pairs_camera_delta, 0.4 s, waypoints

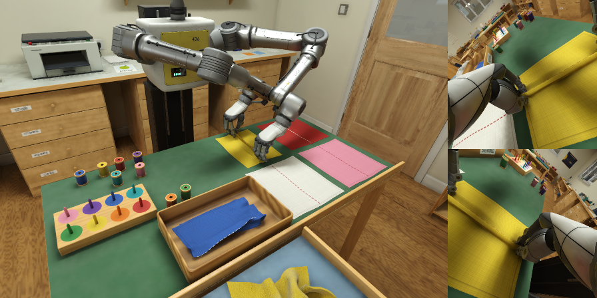R 46 -71 1180, -4 84 55, -84 27 -47, 0, tips 17 42 134, 26 54 136, 4 51 135, -11 50 131. L 157 29 1035, -3 84 55, 84 -27 47, 0, tips 18 -47 131, 25 -62 134, 6 -54 136, -11 -53 132. Base. Camera 1360, 4 -84 -55

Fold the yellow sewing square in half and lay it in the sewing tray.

R: position x=+0 y=+0 z=-1 rotation rx=+0.5 ry=+0.0 rz=+0.3 thumb thumb_x=+6 thumb_y=+41 thumb_z=-22 index index_x=-7 index_y=-24 index_z=-13 middle middle_x=+2 middle_y=-10 middle_z=-6 ring ring_x=+0 ring_y=+0 ring_z=+0 | L: position x=+1 y=+0 z=-2 rotation rx=+0.0 ry=-0.5 rz=-0.2 thumb thumb_x=+3 thumb_y=-29 thumb_z=-16 index index_x=-3 index_y=+16 index_z=-7 middle middle_x=+0 middle_y=+14 middle_z=-8 ring ring_x=+0 ring_y=+0 ring_z=+0 | base forward=+0 left=+0 turn_left=+0.0
